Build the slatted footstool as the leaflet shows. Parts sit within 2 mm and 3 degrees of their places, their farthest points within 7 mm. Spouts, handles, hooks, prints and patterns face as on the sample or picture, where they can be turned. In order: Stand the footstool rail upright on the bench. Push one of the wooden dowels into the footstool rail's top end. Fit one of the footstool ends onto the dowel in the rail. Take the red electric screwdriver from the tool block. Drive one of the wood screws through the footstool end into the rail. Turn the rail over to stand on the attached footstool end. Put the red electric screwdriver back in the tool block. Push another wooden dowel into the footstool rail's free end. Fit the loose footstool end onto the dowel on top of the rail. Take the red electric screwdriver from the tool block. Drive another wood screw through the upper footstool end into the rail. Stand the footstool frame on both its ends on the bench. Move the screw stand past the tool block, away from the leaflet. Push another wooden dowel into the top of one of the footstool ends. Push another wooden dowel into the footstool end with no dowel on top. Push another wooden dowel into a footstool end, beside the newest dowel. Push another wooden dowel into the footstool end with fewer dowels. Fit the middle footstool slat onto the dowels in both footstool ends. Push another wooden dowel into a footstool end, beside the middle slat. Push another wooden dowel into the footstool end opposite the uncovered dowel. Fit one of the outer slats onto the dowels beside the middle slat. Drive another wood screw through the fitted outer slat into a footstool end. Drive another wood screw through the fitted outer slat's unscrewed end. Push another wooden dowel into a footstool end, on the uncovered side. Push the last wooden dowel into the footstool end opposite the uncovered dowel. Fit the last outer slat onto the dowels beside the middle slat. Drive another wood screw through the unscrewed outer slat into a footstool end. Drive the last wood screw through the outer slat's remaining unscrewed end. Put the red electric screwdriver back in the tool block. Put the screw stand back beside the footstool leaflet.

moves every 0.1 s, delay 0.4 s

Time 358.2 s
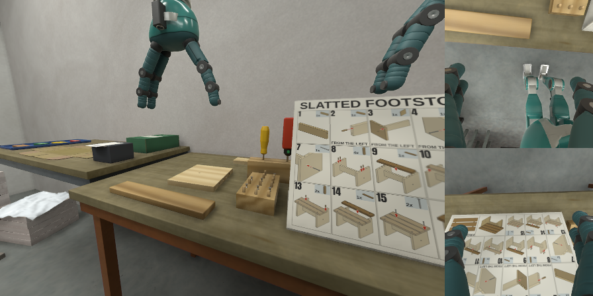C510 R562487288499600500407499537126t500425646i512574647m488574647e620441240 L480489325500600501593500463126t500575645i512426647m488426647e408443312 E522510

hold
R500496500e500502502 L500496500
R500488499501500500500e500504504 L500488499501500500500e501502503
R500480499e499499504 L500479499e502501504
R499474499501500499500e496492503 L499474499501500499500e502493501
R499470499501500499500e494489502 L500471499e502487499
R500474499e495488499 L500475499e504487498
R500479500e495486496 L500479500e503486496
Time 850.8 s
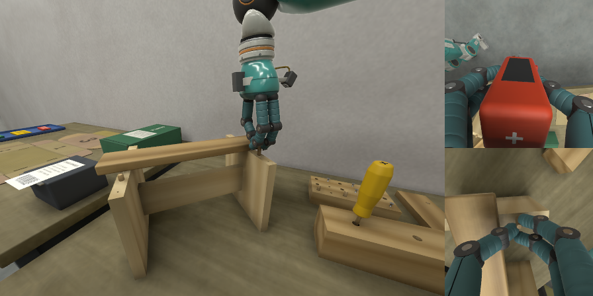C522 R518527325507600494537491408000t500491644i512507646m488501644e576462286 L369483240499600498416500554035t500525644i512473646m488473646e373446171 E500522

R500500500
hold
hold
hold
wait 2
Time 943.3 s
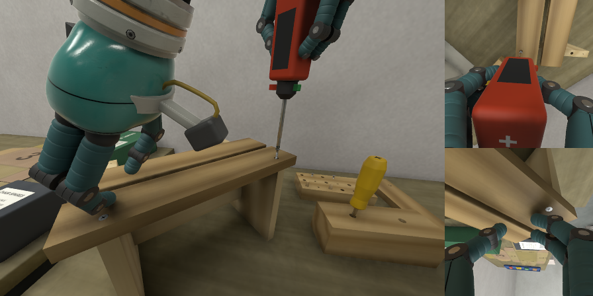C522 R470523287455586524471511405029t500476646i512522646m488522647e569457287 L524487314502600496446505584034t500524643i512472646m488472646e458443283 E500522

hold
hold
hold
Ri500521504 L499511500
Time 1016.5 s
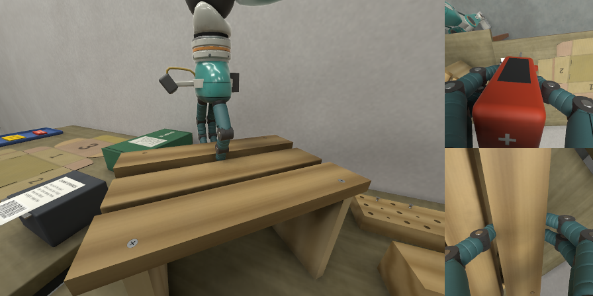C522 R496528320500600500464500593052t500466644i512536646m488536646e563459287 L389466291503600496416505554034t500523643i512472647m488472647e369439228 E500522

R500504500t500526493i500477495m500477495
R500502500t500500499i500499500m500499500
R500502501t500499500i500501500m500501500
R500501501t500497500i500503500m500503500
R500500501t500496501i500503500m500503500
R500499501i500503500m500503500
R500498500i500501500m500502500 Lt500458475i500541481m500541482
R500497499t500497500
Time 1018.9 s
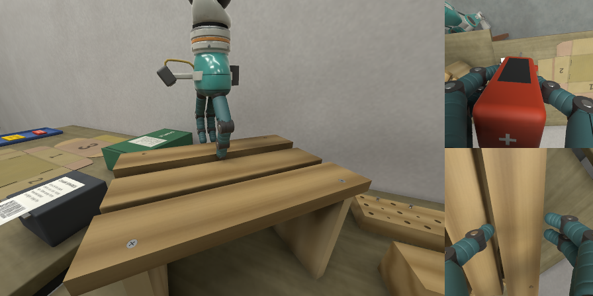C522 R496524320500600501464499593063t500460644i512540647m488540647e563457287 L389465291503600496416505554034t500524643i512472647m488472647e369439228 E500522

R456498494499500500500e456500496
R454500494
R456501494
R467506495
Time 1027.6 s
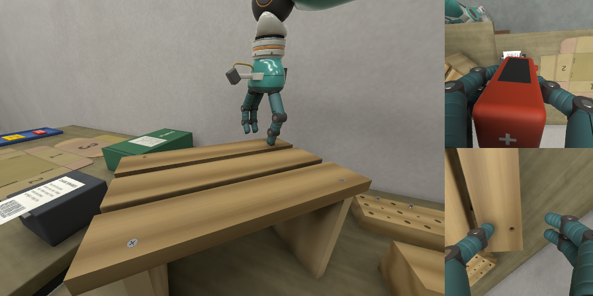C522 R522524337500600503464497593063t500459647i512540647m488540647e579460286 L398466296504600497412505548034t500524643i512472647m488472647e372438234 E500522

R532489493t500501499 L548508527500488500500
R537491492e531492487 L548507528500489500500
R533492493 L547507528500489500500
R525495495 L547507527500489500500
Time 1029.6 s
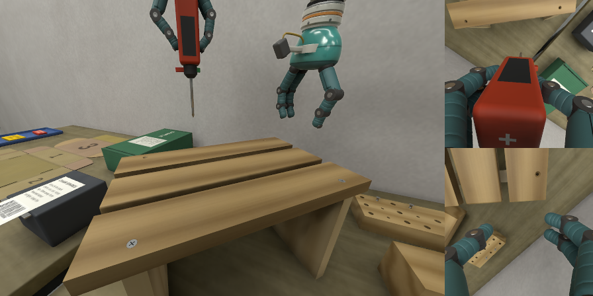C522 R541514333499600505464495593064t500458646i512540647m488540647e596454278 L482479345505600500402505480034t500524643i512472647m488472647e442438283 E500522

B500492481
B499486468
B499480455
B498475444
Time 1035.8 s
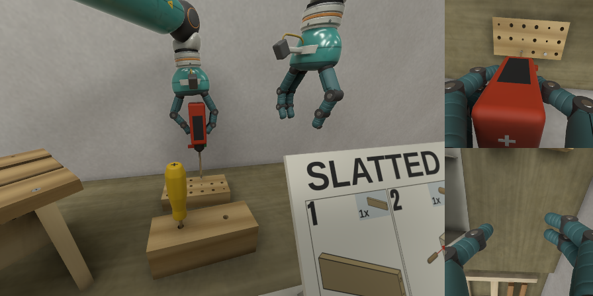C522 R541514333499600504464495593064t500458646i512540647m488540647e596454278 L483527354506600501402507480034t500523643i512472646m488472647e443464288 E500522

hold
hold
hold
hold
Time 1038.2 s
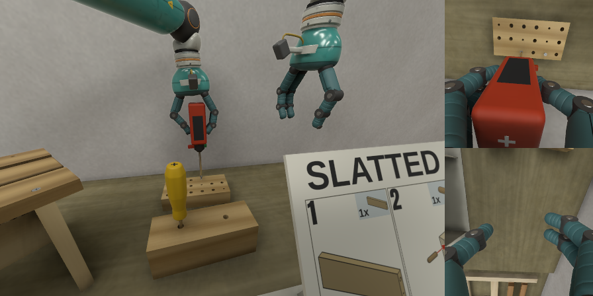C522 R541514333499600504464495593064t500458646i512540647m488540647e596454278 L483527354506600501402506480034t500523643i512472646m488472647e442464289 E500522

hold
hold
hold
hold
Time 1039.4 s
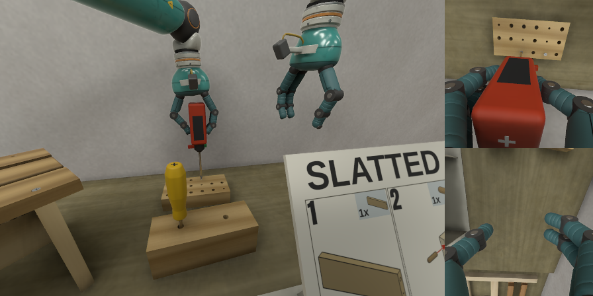C522 R541514333499600504464495593064t500458646i512540647m488540647e596454278 L483527354506600501402506480034t500523643i512472646m488472647e442464289 E500522

R470502489504482500500t500503500i500497500m500497500 L491462493500499500500
R470502489504483501500t500511497i500492498m500492498 L481461486500496500500
R470502489504482501500t500523491i500482494m500481494e489498504 L472465478499494500500
R471502488504482500500t500505499i500496499m500496499 L467468474499493500500
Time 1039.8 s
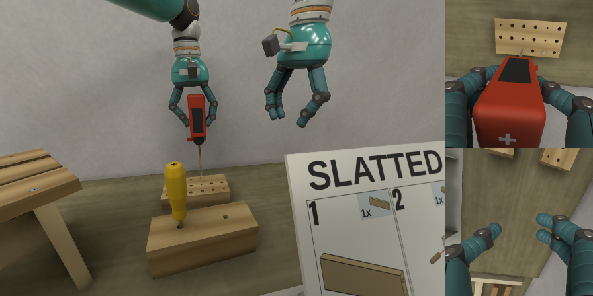C522 R532514329498600509448491585040t500471646i512528647m488528647e594454279 L483520353506600501402506480034t500524643i512472647m488472647e442460288 E500522

R470501488504482500500t500491503i500505502m500505502 L466468473499492500500
R471502489504483500500 L466469473499492500500
R471501489504483501500 L466469473499493500500
R471501489504482501500 L466470473499493500500
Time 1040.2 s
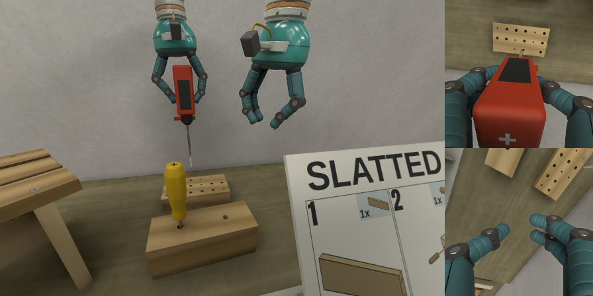C522 R519514325494599514427486567016t500484642i512518644m488518645e589454281 L475504347506600501403506475034t500524643i512472647m488472647e429450285 E500522

R471501489505482500500t500499500 L466470473499492500500
R471501489505482500500 L466470473500492500500
R471501489505483500500 L465472472499493500500
R471501489505483499500 L462479471499493500500
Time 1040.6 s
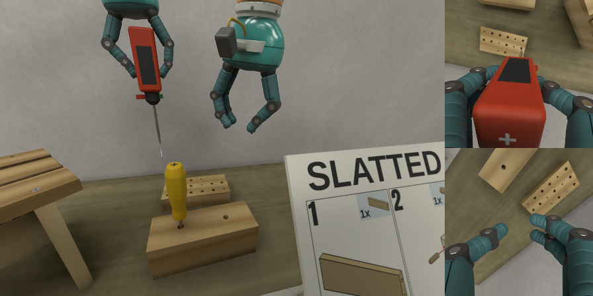C522 R507515320490598519413482545028t500477645i512522646m488522646e583454283 L460491336506600502407506464034t500524643i512472647m488472647e411441277 E500522

R471501489505483498500e478497503 L461487470499492500500
R470501489506483498500e477495503 L459492468500492500500
R470501489507483498500 L459496467500493500500
R471502488507484497500 L459500467499493500500
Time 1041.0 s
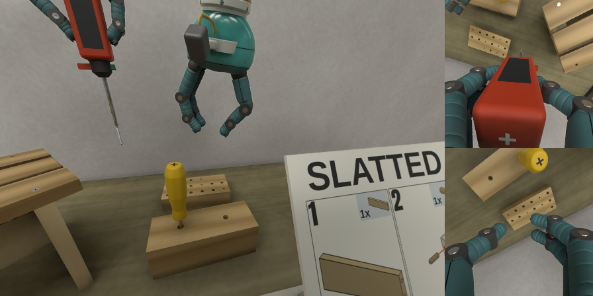C522 R494515315484596523404480519029t500476645i512522646m488523647e576455285 L445478324506600502411506454034t500524643i512472647m488472647e396435266 E500522

R471500489507484497500 L459499467499493500500
R471501489507484497500 L459499467499492500500
R471501489507484497500 L459499468499492500500
R471501489508483497500 L458499468500493501500
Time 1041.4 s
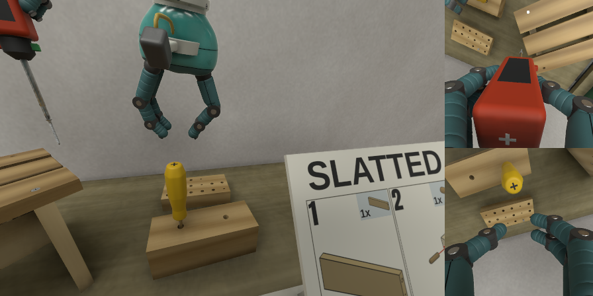C522 R482515311481595526402482495029t500476645i512522646m488523647e567454287 L430474312506600503417506445034t500524643i512472647m488472647e382435251 E500522

R471501489508483498500 L458499467500493501500
R470500489507484498500 L459498467500493500500
R471500489507484497500e475496495 L459498468499492500500
R471501489507483497500e475495494 L459499467499492500500
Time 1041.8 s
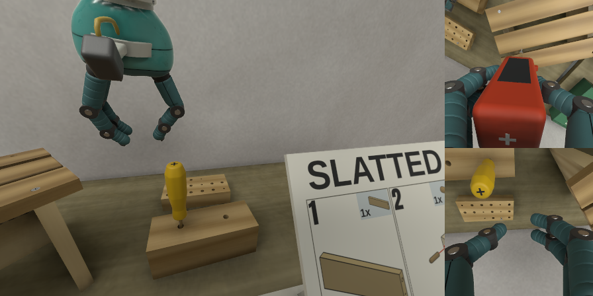C522 R468515305478592532406490467029t500476645i512522646m488523647e556453287 L410474295505600503424506435034t500524643i512472647m488472647e371438232 E500522

R471501489507484497500 L459500467500493500500
R471502489507484497500 L458499467500493500500
R472502489507484498500 L460499469500493500500
R479507492506488498500 L467499474500494500500
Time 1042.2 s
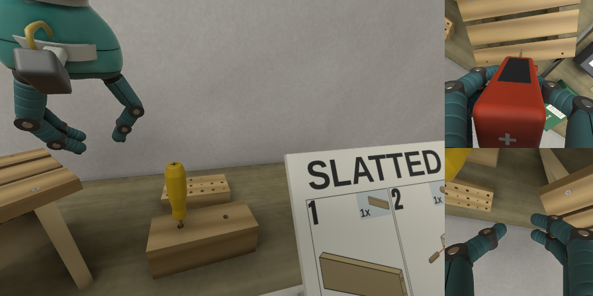C522 R455516301474589536417498444029t500476645i512522646m488523647e545452285 L392474281505600504432506427034t500524643i512472647m488472647e366442213 E500522

R486511495504492499500 L475499480499495500500
R494508498 L487499490e503497489
R499503500500499500500
L501499500500500501500
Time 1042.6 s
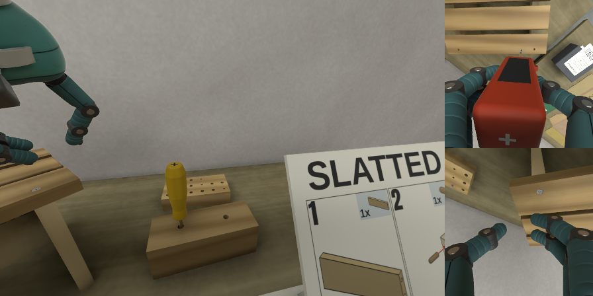C522 R442516296468587538434509426029t500476645i512522646m488523647e535452283 L374474267505600505441507420034t500524643i512472647m488472647e365445196 E500522

R501500500500500500500
L500498500
L500499500
R503501499499500499500 L502502500
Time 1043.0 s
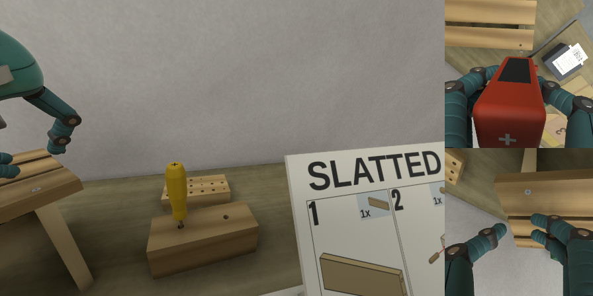C522 R438519294467586539439512421029t500476645i512522646m488523647e531454282 L367474261505600504444506417034t500524643i512472647m488472647e366445191 E500522

R505503499499500498500 L504506500
R505507499499500498500 L505508500500499499500e502497494
R503511500 L505510499e503496493
R501510500 L504507499
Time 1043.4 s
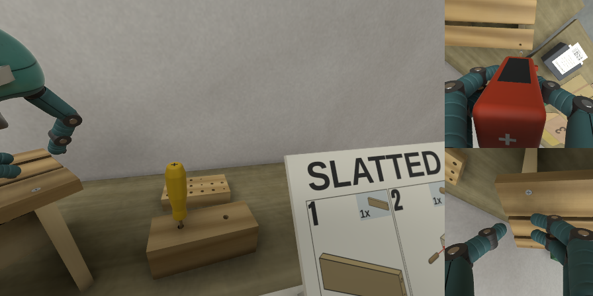C522 R439519294467586539439512421029t500476645i512522646m488523647e531454282 L367474261504600504444506417034t500524643i512472647m488472647e366445191 E500522

R500508500 L503504500
R500505500 L501501500501500500500
R501505501i500502501
Ri500503502
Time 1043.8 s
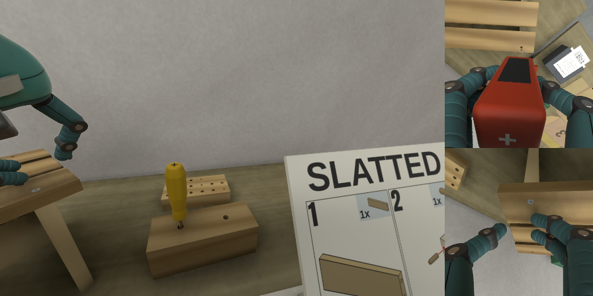C522 R440522294469587538440513421029t500476645i512522646m488523647e532455282 L369478261504600504445506417034t500524643i512472647m488472647e367444189 E500522

Ri500504502
hold
Ri500505503 L500500500
L500501500
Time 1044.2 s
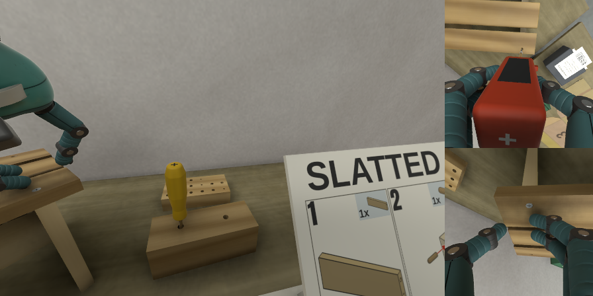C522 R440523294468587538440512421029t500476645i512521645m488523647e532456282 L370480261504600505445507417034t500524643i512472647m488472647e367444188 E500522

Ri500505503 L500502500
Ri500506503 L500503500
L500503500
Ri500507503 L500503500
hold
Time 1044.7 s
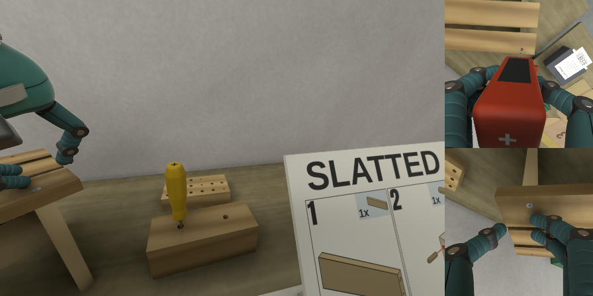C522 R440523294468587538440512421029t500476645i512521646m488523647e532456282 L370480261504600505445507417034t500524643i512472647m488472647e367444188 E500522

Ri500507503 L500500501
Ri500508503
hold
hold
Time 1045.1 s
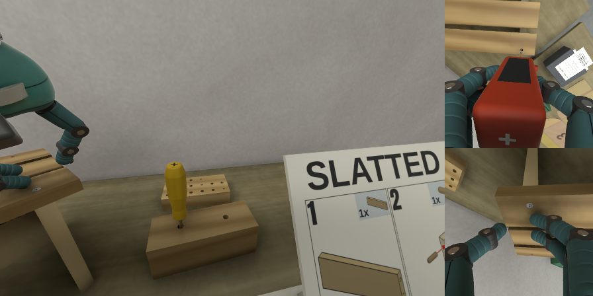C522 R440523294468587537440512421029t500476645i512521646m488523647e532456282 L370482261504600505445507417034t500524643i512472647m488472647e367444187 E500522

Ri500509503 L500502500
L500505500
L499506500
Ri500509504 L499505500
Ri500510504 L500504500
L500503500
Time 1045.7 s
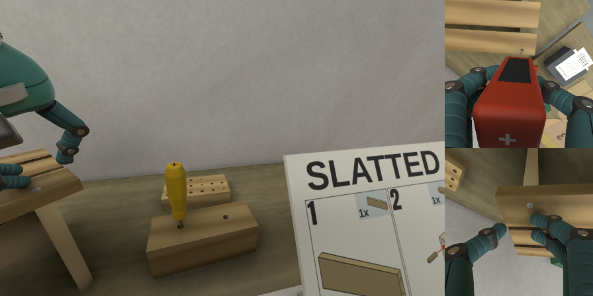C522 R440523294468587538440512421029t500476645i512522646m488523647e532456282 L370482261504600505445507417034t500524643i512472647m488472647e367444187 E500522

hold
hold
Ri500510503
Ri500511503
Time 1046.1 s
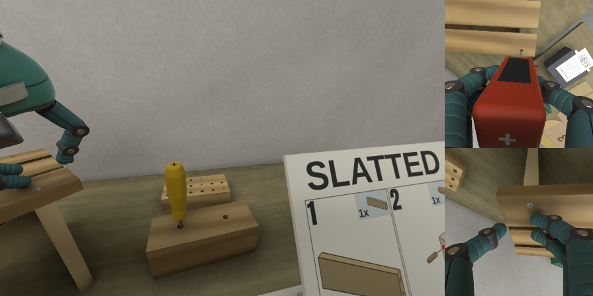C522 R440523294468587538440512421029t500476645i512522647m488523647e532456282 L370485261504600505445507417034t500524643i512472647m488472647e368444186 E500522

L499500501
L499502501
L500503500
Ri500512503 L500504500
L500505500
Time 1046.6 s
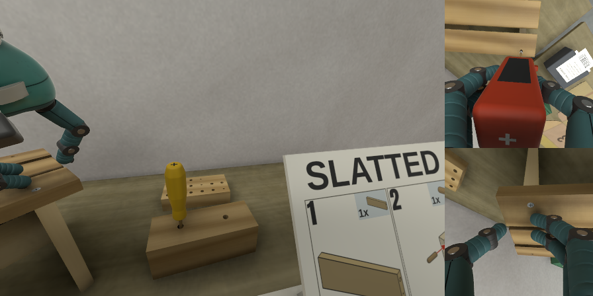C522 R440523294468587538440512421029t500476645i512522647m488523647e532456282 L370485261504600505445507417034t500524643i512472647m488472647e368444186 E500522

hold
Ri500511502 L499505501
hold
hold
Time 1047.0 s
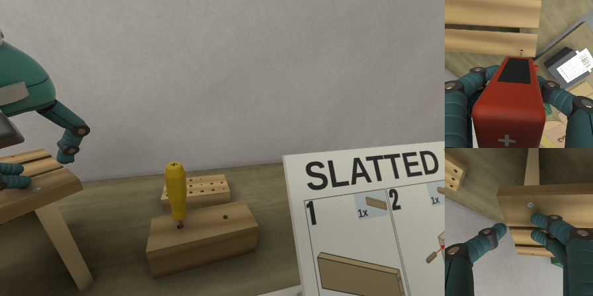C522 R440523294468587538440512421030t500476645i512523647m488523647e532456282 L370486261504600505445507417034t500523643i512472646m488472647e368444186 E500522

hold
Ri500511503
hold
hold
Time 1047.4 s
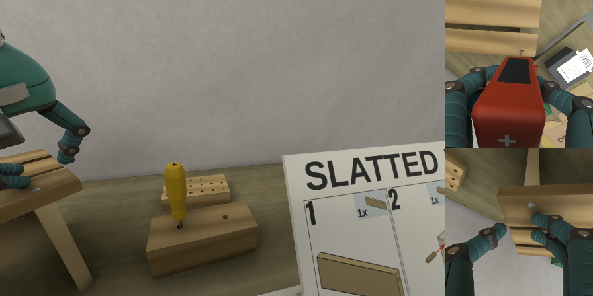C522 R440523294468587538440512421030t500476645i512523646m488523647e532456282 L369486261504600505445507417034t500523643i512472646m488472647e368444186 E500522

hold
L499507500
L500509500
Ri500511503 L500510500
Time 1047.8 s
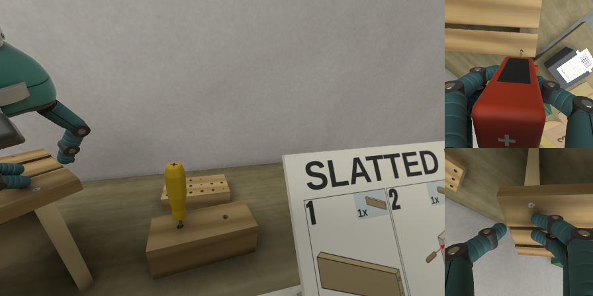C522 R440523295468587538440512421030t500476645i512523646m488523647e532456282 L369486261504600505445507417034t500523643i512472646m488472647e368444186 E500522

L499511500
L499512500
hold
hold
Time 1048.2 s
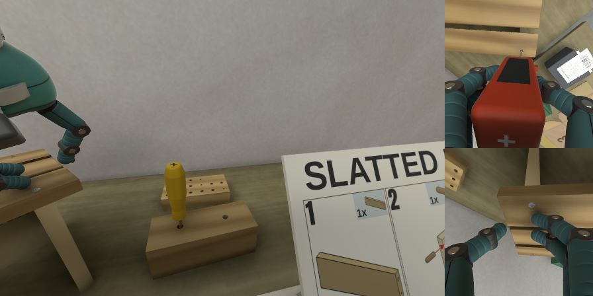C522 R440523295468587538440512421030t500476645i512523646m488523647e531456282 L369487261504600506445507417034t500523643i512472646m488472647e368444185 E500522

L499512501
hold
hold
L499511500
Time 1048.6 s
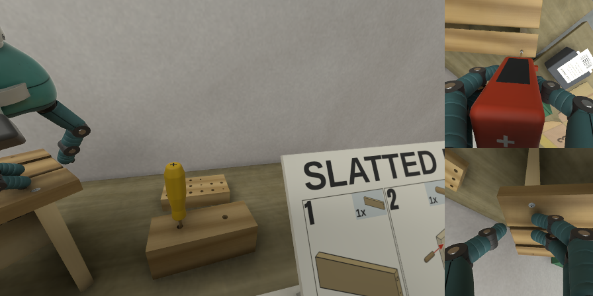C522 R440523295468587538440512421030t500476645i512523646m488523647e531456282 L369487261504600506445507417034t500523643i512472646m488472647e368444185 E500522

L499511500
L499511500
hold
hold
